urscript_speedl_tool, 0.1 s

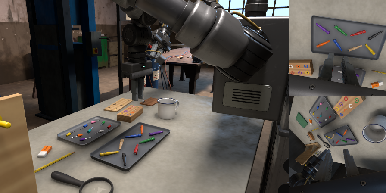R 45 129 1020, -30 71 -64, 65 64 41, 26. L -23 229 749, 1 100 0, -60 1 -80, 19. Base. Camera 397, 0 29 96, 100 0 0

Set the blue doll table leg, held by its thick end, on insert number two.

speedl(in_tool([0.000, 0.000, 0.000, 0.00, 0.00, 0.00]), a=5) # right
rq_move(196) # right
speedl(in_tool([-0.023, -0.008, 0.085, 0.00, 0.00, -1.59]), a=5) # left
rq_move(211) # left
set_base([0.000, 0.000, 0.00])
